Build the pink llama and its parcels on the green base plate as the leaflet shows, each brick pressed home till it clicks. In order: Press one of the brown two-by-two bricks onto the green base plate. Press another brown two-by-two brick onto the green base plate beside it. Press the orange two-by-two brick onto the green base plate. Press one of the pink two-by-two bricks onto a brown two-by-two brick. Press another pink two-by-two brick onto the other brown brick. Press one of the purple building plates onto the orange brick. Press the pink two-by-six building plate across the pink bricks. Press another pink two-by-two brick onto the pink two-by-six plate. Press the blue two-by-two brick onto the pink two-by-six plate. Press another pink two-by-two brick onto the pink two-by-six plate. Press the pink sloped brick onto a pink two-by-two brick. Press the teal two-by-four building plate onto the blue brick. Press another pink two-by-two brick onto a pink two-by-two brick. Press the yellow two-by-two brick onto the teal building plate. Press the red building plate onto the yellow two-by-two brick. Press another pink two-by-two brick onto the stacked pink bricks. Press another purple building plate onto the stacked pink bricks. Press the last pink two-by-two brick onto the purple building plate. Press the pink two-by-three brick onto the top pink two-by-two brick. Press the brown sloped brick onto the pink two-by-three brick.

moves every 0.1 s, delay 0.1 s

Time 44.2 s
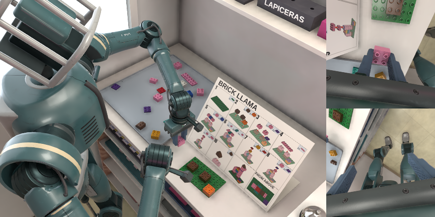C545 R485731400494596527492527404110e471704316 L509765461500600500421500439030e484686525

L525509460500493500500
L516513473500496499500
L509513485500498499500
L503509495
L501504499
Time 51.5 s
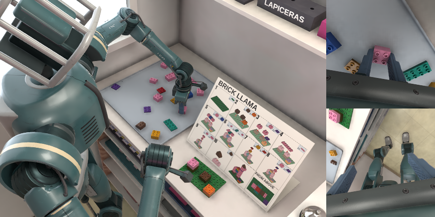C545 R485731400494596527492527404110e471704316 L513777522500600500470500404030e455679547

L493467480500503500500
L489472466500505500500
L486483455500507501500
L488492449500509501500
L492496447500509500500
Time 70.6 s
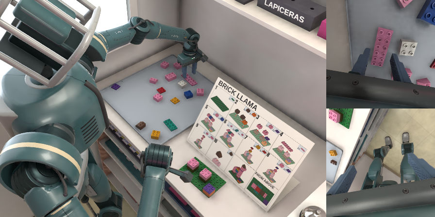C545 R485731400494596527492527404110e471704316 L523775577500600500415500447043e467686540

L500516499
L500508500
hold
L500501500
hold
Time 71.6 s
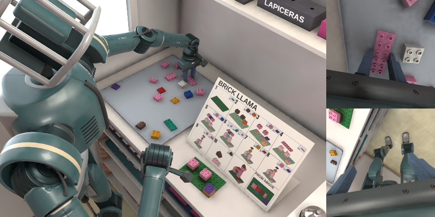C545 R485731400494596527492527404110e471704316 L523781577500600500415500447031e471692534

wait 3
L500492500
L500484499
L496475495
L492471488
L486473481
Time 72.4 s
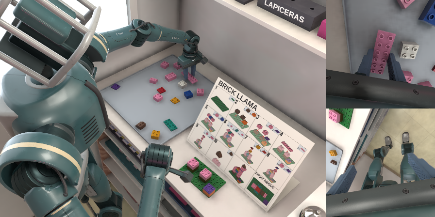C545 R485731400494596527492527404110e471704316 L523775576500600500415500447030e466686540

L478482468499499501500
L474490457499498501500
L476495449
L482498446499498500500
L488499444500498500500
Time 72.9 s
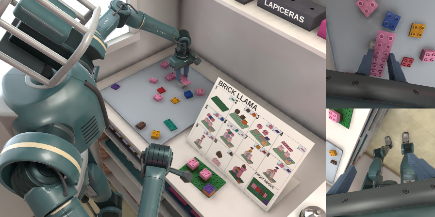C545 R485731400494596527492527404110e471704316 L512766559500600500416500445030e448673551

L493498444500498501500
L497498443499498501500
L499498443499498500500
L500498443499498500500
L500498443500498500500e519504494
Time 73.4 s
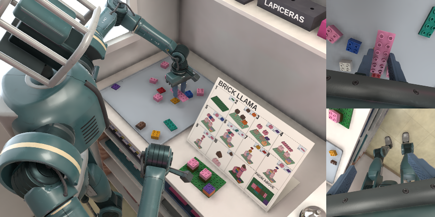C545 R485731400494596527492527404110e471704316 L509765527500600500419500442030e448673551

L501498443500498500500e523505492
L501497444500497500500e527506489
L500498444
L501498444499498500500
L501498444499498500500
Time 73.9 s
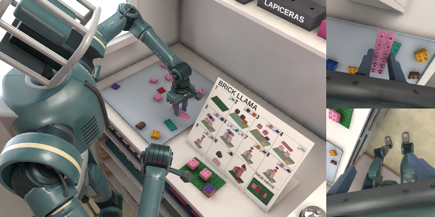C545 R485731400494596527492527404110e471704316 L509764501500600500421500439030e459676547

L501498444500498500500
L502498444500498500500
L504497443500498500500
L507497445499497500500e535510466
L512498446e535508462
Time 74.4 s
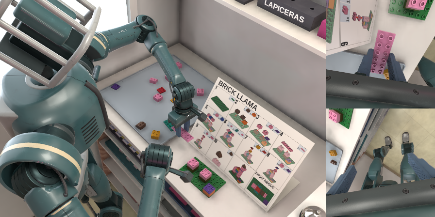C545 R485731400494596527492527404110e471704316 L510762472500600500423500436030e476682535

L519498448500498500500
L524499451500498500500
L527503455
L525509464500499500500
L516514478
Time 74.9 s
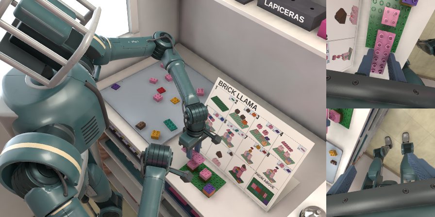C545 R485731400494596527492527404110e471704316 L521763444499600500425500433030e494688509

L508514491
L502509498
hold
L500500500
hold
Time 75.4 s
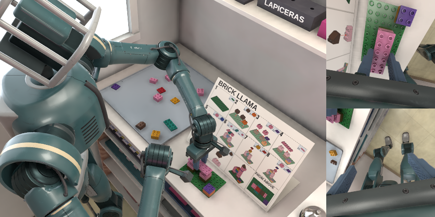C545 R485731400494596527492527404110e471704316 L524767440500600500426500433030e494690505

hold
L500503501500500499500
L500506501
L499506501
hold
hold
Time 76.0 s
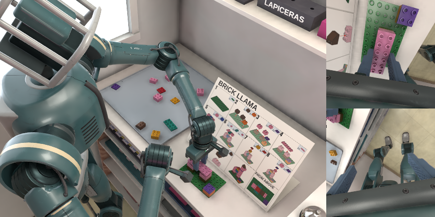C545 R485731400494596527492527404110e471704316 L524769440501600500426500433030e494691506

hold
hold
L500502500
L499504500
L499504500
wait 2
L500506500
L499511501
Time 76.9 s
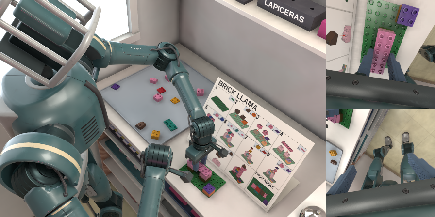C545 R485731400494596527492527404110e471704316 L524770440501600500426501433030e494691505

L499515501
L499518501
hold
L499515502
hold
hold
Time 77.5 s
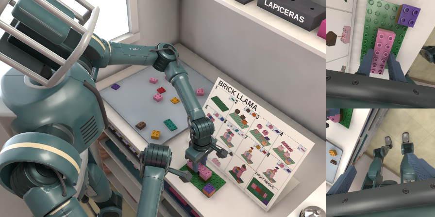C545 R485731400494596527492527404110e471704316 L524771440501600500426501433031e494692505

L499507502
L499501501500500501513
L499500501
hold
hold
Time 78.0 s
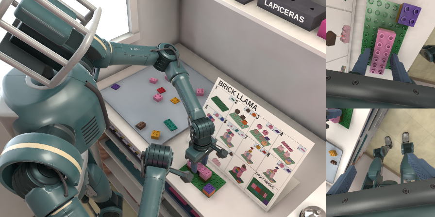C545 R485731400494596527492527404110e471705316 L524771441500600500426500433043e494692506

L500498500
L500492500
L499484502
L496476510
L492472522
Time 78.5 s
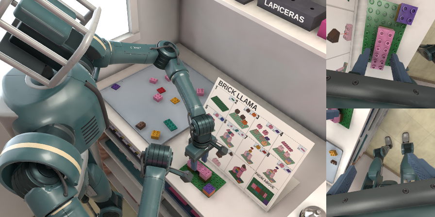C545 R485731400494596527492527404110e471704316 L523767441500600500426500433043e494690507

L487478536
L483490546500499500500
L481499551e472489543
L480503552e468490541
L481504551e466491537
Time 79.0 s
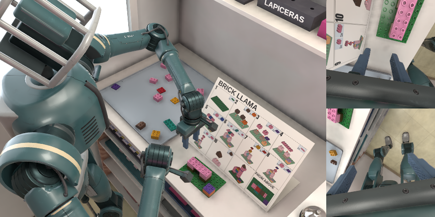C545 R485731400494596527492527404110e471705316 L516759462501600500426500432043e485684525

L480505551e463490535
L481505551500499501500
L481504552
L481504552
L480504551501499500500
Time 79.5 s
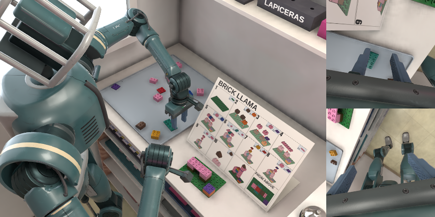C545 R485731400494596527492527404110e471704316 L505762491500600499427500432043e461677545

L480504552
L481504551
L481504551
L481504551
L480505552500499500500
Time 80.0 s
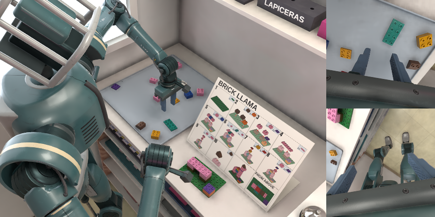C545 R485731400494596527492527404110e471704316 L496763515500600500427500431043e444672552

L481506552
L482508549
L483511544
L488513532
L493513518
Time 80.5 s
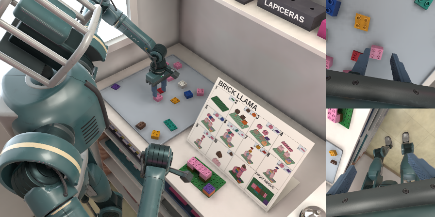C545 R485731400494596527492527404110e471704316 L486768540500600500428500430043e430666554

L498508506
hold
L501500500
hold
L500501500
L500507500
L500513500
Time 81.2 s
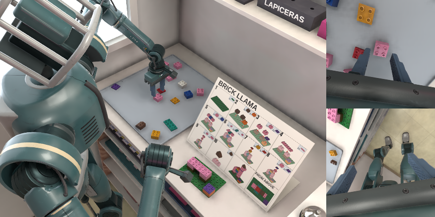C545 R485731400494596527492527404110e471704316 L485771543500600500428500430043e430666554

L500517500
L500517500
L500513499
L500507499
hold
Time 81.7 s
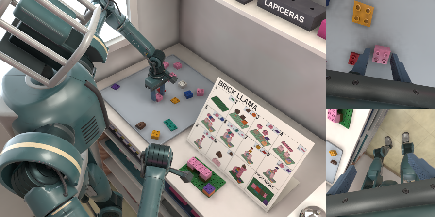C545 R485731400494596527492527404110e471704316 L485778542500600500428500431043e434669554

hold
L500500500500500500460
L500500500500500500460
L500500500500500500460
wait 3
L500500501500500500464
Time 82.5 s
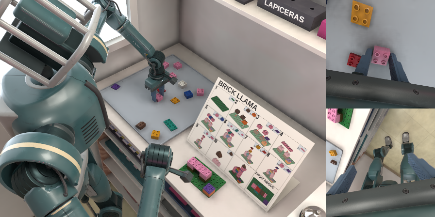C545 R485731400494596527492527404110e471704316 L485779542500600500428500430032e434669554

hold
L500500500
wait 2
L500492500
L501483498
L505472488
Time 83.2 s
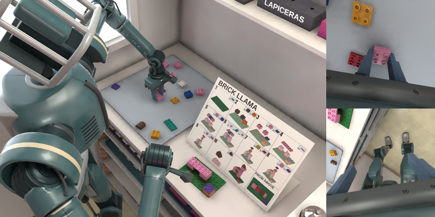C545 R485731400494596527492527404110e471704316 L485777542500600500428500430030e434669554

L509467474
L513472461
L516482453
L519490448500501501500
L519494446
